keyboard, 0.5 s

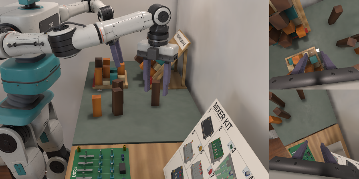R 77 446 972, 0 100 0, 87 0 -49, 58. L -75 533 1494, 23 97 -4, -19 0 -98, 58. Camera 675, 0 42 91, 100 -1 0

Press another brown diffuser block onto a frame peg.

L> a1 r4 s121 i3 e18 j8
